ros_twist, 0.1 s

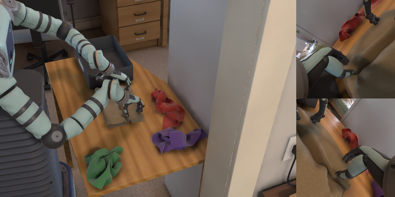R 554 -127 816, 3 2 -100, 95 32 4, 37, tips 13 11 105, 18 61 106, 3 61 105. L 528 40 816, 3 0 -100, -100 3 -3, 26, tips 13 -21 104, 18 -59 105, 4 -59 105. Base. Camera 367 -1332 1877, 16 76 -63, 98 -20 0

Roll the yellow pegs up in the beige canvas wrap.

right_twist: {linear: {x: -0.036, y: 0.007, z: 0.085}, angular: {x: 0.00, y: -0.02, z: 0.00}}
right_gripper: {position: 0.042}
right_thumb: {thumb_x: 0.000, thumb_y: 0.025, thumb_z: 0.005}
right_index: {index_x: 0.000, index_y: 0.020, index_z: 0.000}
right_middle: {middle_x: 0.000, middle_y: 0.020, middle_z: 0.000}
left_twist: {linear: {x: -0.025, y: -0.015, z: 0.087}, angular: {x: 0.00, y: 0.00, z: 0.00}}
left_gripper: {position: 0.037}
left_thumb: {thumb_x: -0.001, thumb_y: 0.011, thumb_z: -0.001}
left_index: {index_x: 0.000, index_y: -0.020, index_z: -0.001}
left_middle: {middle_x: 0.000, middle_y: -0.020, middle_z: 0.000}
cmd_vel: {linear: {x: 0.000, y: 0.000}, angular: {z: 0.00}}
